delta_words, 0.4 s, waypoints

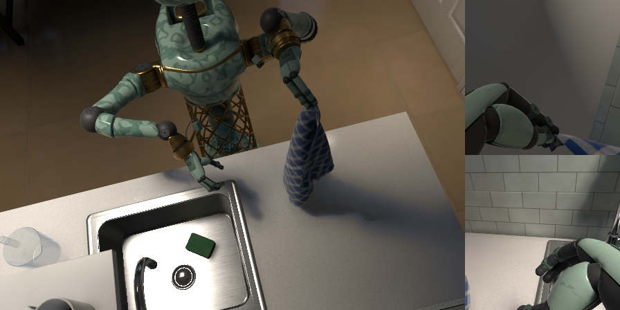R -157 1056 415, 71 70 1, 1 0 -100, 40, tips 13 13 105, 17 65 105, 3 66 105. L 75 693 422, 51 54 -67, 16 70 69, 0, tips 11 -38 104, 19 -41 105, 3 -38 105. Camera 2182, -10 91 41, 99 11 0

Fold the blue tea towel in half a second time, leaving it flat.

R right 1 up 1 away 1 tipaway 0 open 1t500499500i500500500m500500500 L right 1 up 1 away 2 tipaway 0 open 1t505471484i497520489m502510494
